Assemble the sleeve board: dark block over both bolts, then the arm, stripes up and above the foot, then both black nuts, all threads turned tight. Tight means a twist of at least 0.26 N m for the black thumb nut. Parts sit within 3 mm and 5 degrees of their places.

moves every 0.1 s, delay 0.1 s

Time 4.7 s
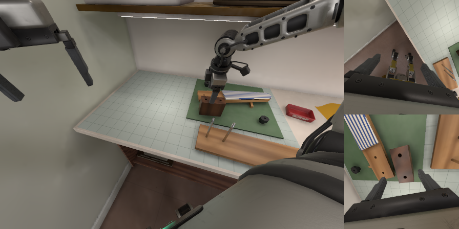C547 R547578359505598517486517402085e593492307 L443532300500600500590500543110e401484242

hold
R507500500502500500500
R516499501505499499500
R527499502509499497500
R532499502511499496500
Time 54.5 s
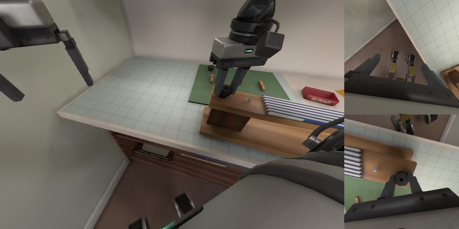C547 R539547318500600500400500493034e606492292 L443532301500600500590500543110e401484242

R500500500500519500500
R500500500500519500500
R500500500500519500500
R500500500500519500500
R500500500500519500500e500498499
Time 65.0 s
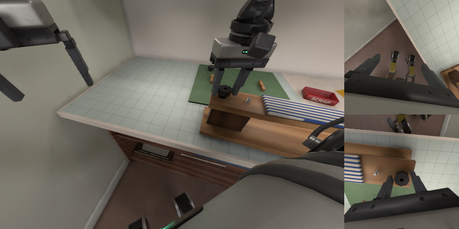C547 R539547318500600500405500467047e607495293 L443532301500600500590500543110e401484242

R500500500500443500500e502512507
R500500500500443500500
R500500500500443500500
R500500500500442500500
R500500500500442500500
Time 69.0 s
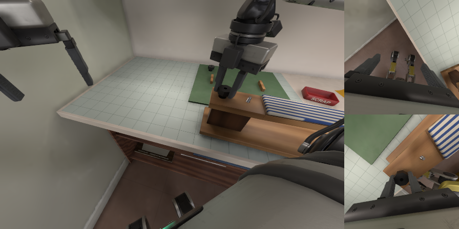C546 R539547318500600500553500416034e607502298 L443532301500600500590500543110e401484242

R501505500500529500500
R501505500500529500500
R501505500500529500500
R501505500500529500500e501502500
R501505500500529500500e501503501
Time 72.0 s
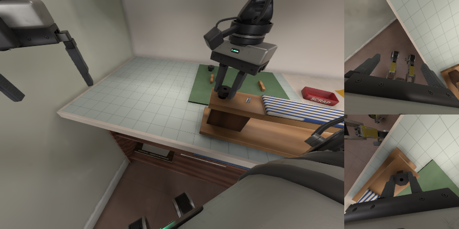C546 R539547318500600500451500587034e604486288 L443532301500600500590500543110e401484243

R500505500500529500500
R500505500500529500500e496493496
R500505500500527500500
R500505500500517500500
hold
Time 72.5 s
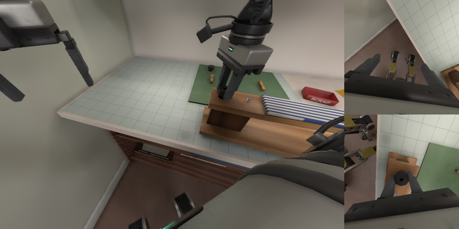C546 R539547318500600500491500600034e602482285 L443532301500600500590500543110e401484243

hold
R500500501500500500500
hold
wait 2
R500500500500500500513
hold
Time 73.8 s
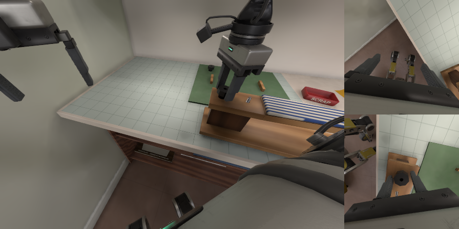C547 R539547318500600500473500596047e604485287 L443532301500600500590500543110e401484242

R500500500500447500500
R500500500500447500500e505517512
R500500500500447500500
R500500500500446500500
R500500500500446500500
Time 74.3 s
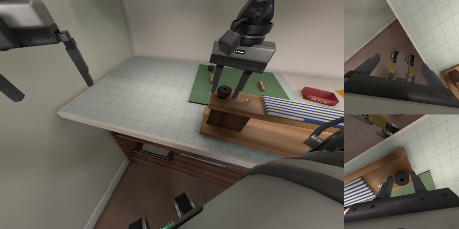C547 R539547318500600500403500523047e606493292 L443532301500600500590500543110e401484242

R500500500500447500500
R500500500500447500500e502512507
R500500500500447500500
R500501500500447500500 L500500500
R500500500500447500500
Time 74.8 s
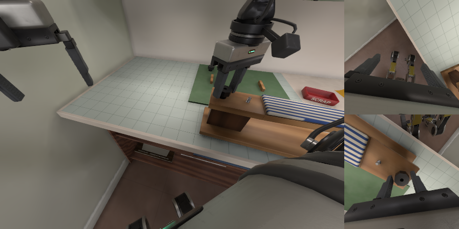C547 R539547318500600500421500439047e607498295 L443532301500600500590500543110e401484242

R500500500500446500500
R500500500500446500500
R500500500500448500500
R500501500500465500500e501507504
R500500500500485500500
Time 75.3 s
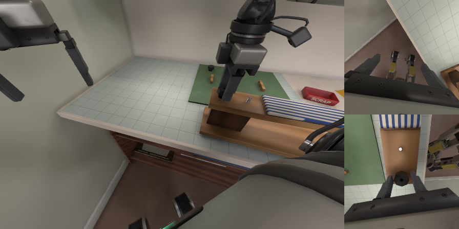C547 R539547318500600500503500400047e607501297 L443532301500600500590500543110e401484242

R500500500
hold
R500500500500501500477
hold
hold
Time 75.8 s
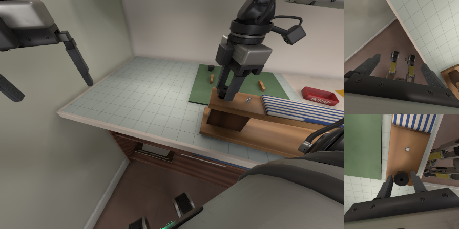C547 R539547318500600500509500400034e607501297 L443532301500600500590500543110e401484242

hold
hold
R500501500500503500500
R500501500500507500500
R500501500500509500500
R500501500500510500500
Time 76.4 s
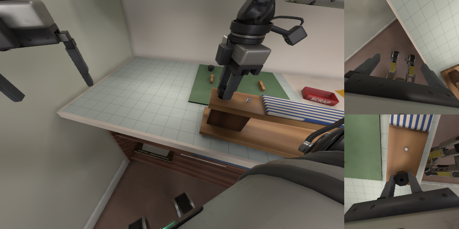C547 R539547318500600500501500400034e607501297 L443532301500600500590500543110e401484242

R500501500500510500500
R500501500500510500500
R500501500500510500500
R500501500500510500500
R500501500500509500500
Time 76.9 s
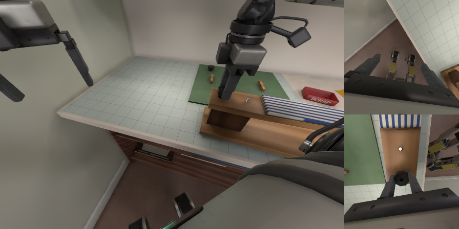C547 R539547318500600500483500401034e607500297 L443532301500600500590500543110e401484242

R500501500500509500500
R500501500500510500500
R500502500500511500500
R500502500500516500500
R500503500500523500500
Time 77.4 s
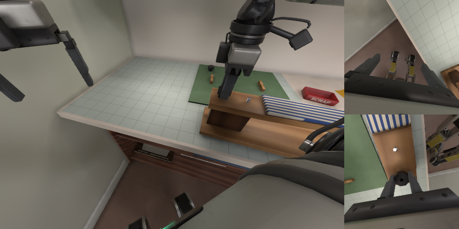C547 R539547318500600500459500409034e607499296 L443532301500600500590500543110e401484242

R500503500500521500500
R500504500500515500500
R500504500500511500500
R500504500500510500500e501503501
R500505500500510500500e501505502
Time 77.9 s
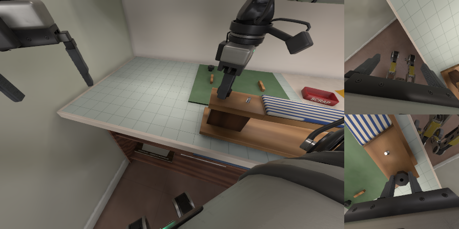C546 R539547318500600500439500421034e607498296 L443532301500600500590500543110e401484242

R500505500500510500500e501503501
R500505500500516500500
R500505500500524500500
R500505500500528500500
R500505500500529500500
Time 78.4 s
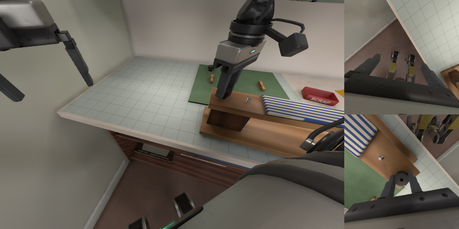C546 R539547318500600500413500450034e607497295 L443532301500600500590500543110e401484243

R500500501500498500500
hold
hold
hold
hold
R500502500500505500500
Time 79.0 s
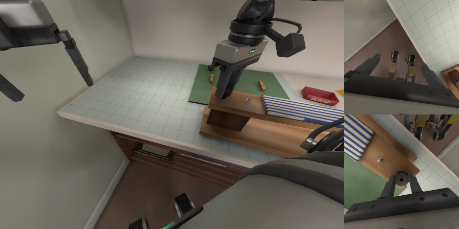C547 R539547318500600500417500445034e607497295 L443532301500600500590500543110e401484242

R500504500500512500500
R500505500500518500500
R500505501500521500500
R500505501500519500500
R500505501500515500500
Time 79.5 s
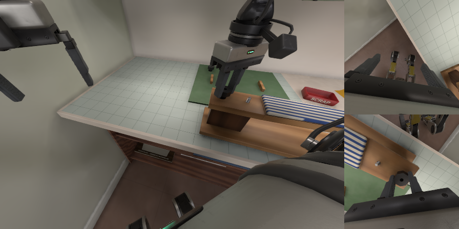C546 R539547318500600500405500468034e607495294 L443532301500600500590500543110e401484243

R500505500500511500500
R500505500500509500500
hold
hold
hold
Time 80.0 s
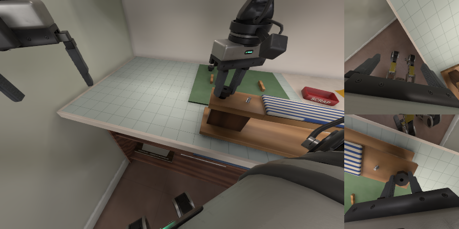C546 R539547318500600500403500477034e606495294 L443532301500600500590500543110e401484242

R500500500500500500500
hold
hold
hold
R500500500500500500528
hold
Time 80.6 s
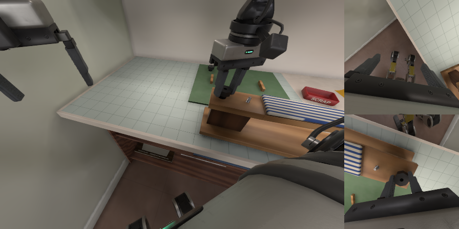C547 R539547318500600500403500477043e606495293 L443532301500600500590500543110e401484242

hold
hold
R500498501500501500500
R500494501500502500500
R500488501500502500500
R501482504
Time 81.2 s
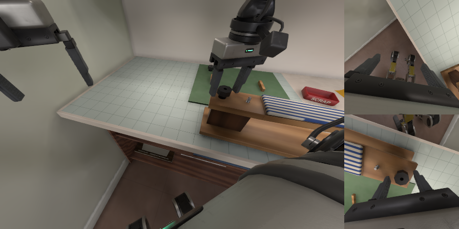C547 R539545318500600500402500479062e606493293 L443532301500600500590500543110e401484242

R503483512
R507494526
R509507539501500500500
R512516550505500501500
R513519557509501502500
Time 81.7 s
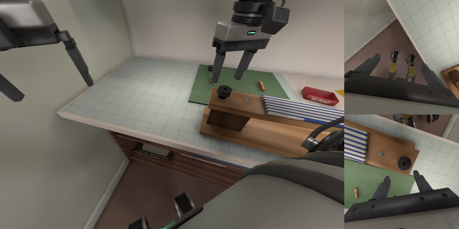C547 R542542331500600501402500479062e604493295 L443532301500600500590500543110e401484242

R514521561513501502500
R513521563517501503500e502515509
R513520564518501503500e502516509
R514517564518501503500
R513515564518500503500
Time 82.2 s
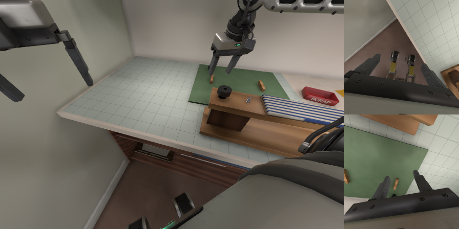C547 R550554367495596529402501482062e604499300 L443532300500600500590500543110e401484242

R513513565518500504500
R514512565518501504500
R514510565516501503500
R513507563512500502500
R511506557508500502500
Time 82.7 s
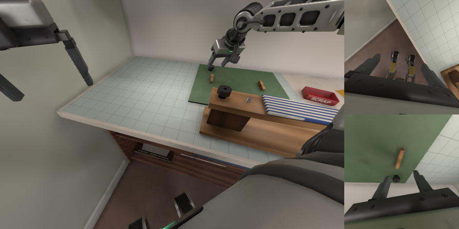C547 R558560401491584553402501482062e597502309 L443532301500600500590500543110e401484242

R510509547
R507512533
R503514518
R500512507
R500506501
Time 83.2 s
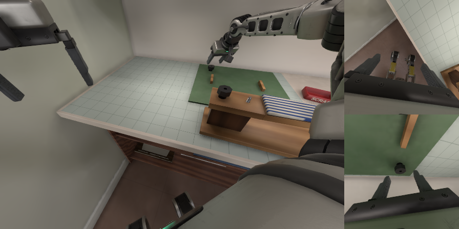C547 R561566416490582556402500482062e588507318 L443532301500600500590500543110e401484242

hold
R500500500
hold
R500502502
R500507504
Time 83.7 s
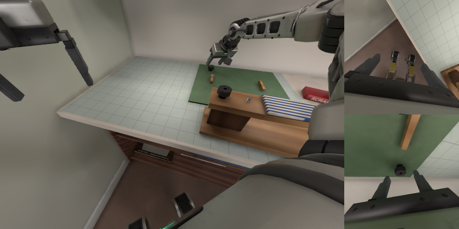C547 R561566416490582556402500483062e588507318 L443532301500600500590500543110e401484242

R500513508
R499517511e486506510
R499518512e484506510
R499514510501501500500e487506508
R499510507e491505506
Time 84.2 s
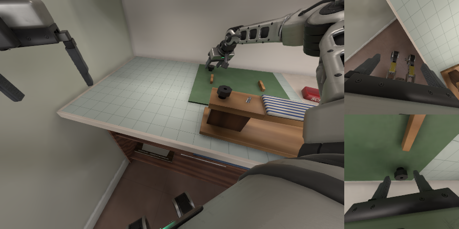C547 R561574421490582556402500483062e582510322 L443532301500600500590500543110e401484242

R499504503500500500500
hold
hold
hold
R500500500500500500460
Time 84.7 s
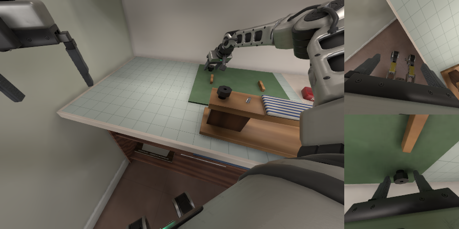C547 R561576422490582556401500483059e581511323 L443532301500600500590500543110e401484242

R500500500500500500460
R500500500500500500476
hold
R500497500
R500491500
R501484496
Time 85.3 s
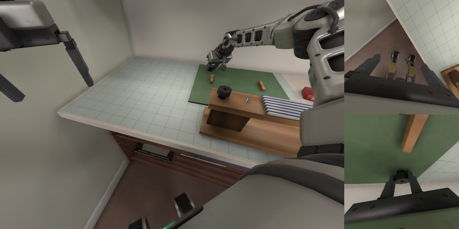C547 R561575422490582556401500483034e581510323 L443532301500600500590500543110e401484242

R502479485
R503476471
R504476457
R504479448499497499500
R502482444496488498500
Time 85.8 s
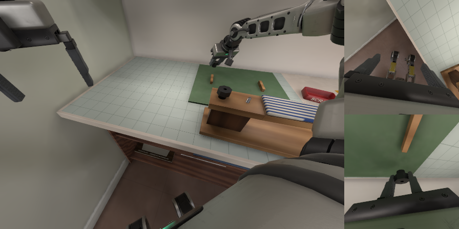C547 R562562405490582557402501481034e595499309 L443532301500600500590500543110e401484242

R501484443493478496500e543514464
R500486444492470496500
R499486444493465497500
R497486444494463499500e527553481
R495486444496462500500e517573491
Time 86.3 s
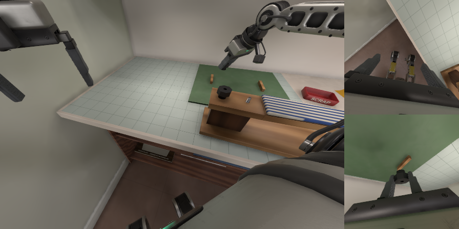C547 R562555378472587539421502439034e615516293 L443532301500600500590500543110e401484242

R495486444498462502500e504575499
R496485444500462504500e498561497
R497485443501463506500
R501502499499499500500
hold
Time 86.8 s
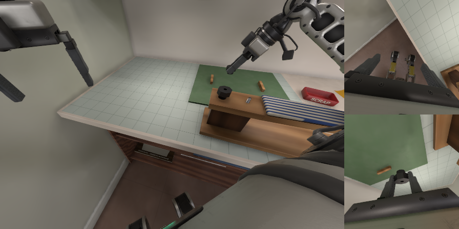C547 R560551362459588524448499415034e616533293 L443532300500600500590500543110e401484242

R500499499501500500500
hold
hold
R500498501500500500500
R500494501
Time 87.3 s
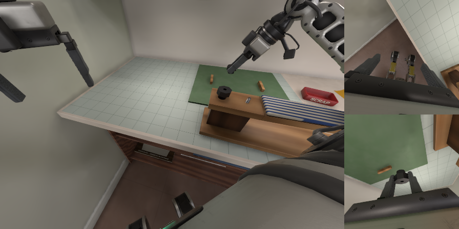C546 R560550362459588525448501414034e616534293 L443533301500600500590500543110e401484243

R501491500
R500492499
R500496500
hold
hold
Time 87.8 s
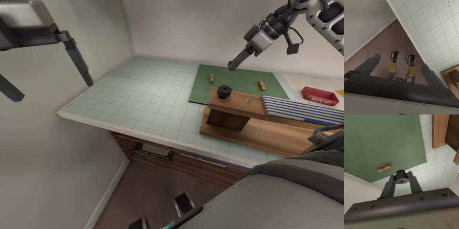C547 R560547362459588526448501414034e616531293 L443532301500600500590500543110e401484242

hold
R500500500
hold
Re501494499
hold
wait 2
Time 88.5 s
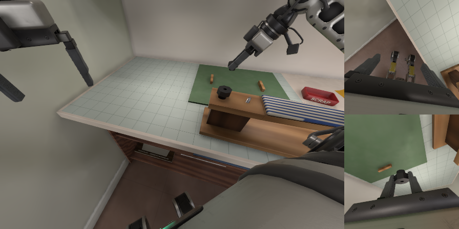C547 R560547362460588525448501414034e616529292 L443532301500600500590500543110e401484242

Re501496498 Le500500499
hold
hold
hold
hold
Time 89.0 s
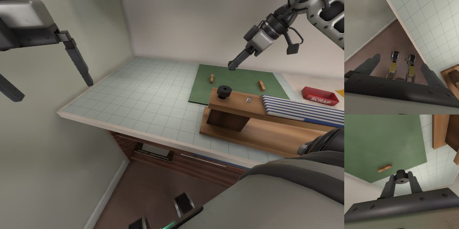C547 R560546362459588526448501414034e617528292 L443532301500600500590500543110e401484242

R500500500
hold
hold
Re500498500
R499500500
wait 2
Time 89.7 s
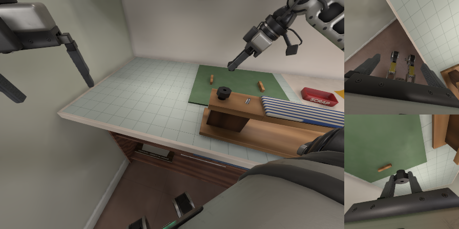C547 R560547362460588526448501414034e617528292 L443533301500600500590500543110e401484242

Re500501500
Re500501500
Re500500500
Re500500500
Re500500500
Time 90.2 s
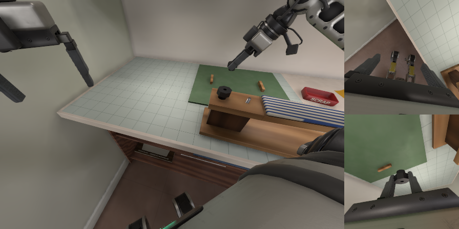C547 R560547362459588526448501414034e617528292 L443533301500600500590500543110e401484242

Re500500500
hold
hold
R495496495
R490491489500498499500
R485490480501489494500
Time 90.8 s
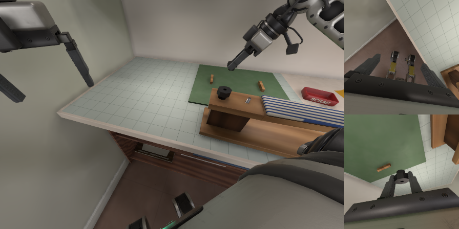C547 R558545360460588525449501414034e616528292 L443533301500600500590500543110e401484242

R483494473502478489500
R485496471501469485500
R488498474500463484500
R492499475499460485500
R496499475498460486500
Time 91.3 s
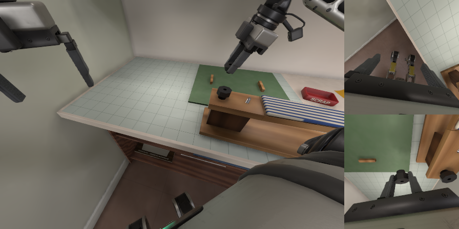C547 R551543345476597505513509401034e614517296 L443533301500600500590500543110e401484242

R499498475496459488500
R502497475495458490500
R504497475493458492500e492490507
R506496475491458493500
R508495475489459495500
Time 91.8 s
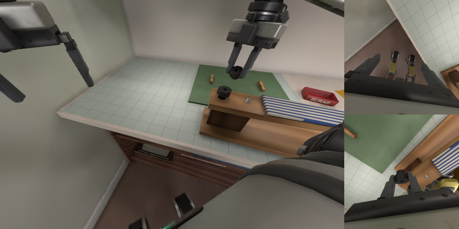C547 R552541332495599485574493433034e609509299 L443532300500600500590500543110e401484242

R509494475487459498500e495487501
R509495475486459500500e494481498
R507493476484460501500e492473495
R505493476482461503500e489468494
R503493476481462504500e486468494
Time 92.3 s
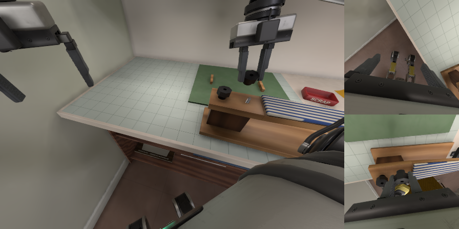C547 R556538318517590460598486511034e605498298 L443533301500600500590500543110e401484242

R501499478482466506500e487477498
R499506482483471506500e489487503
R499511489488481505500e492494505
R500513496494491502500e495498503
R500508499498497501500e498500501
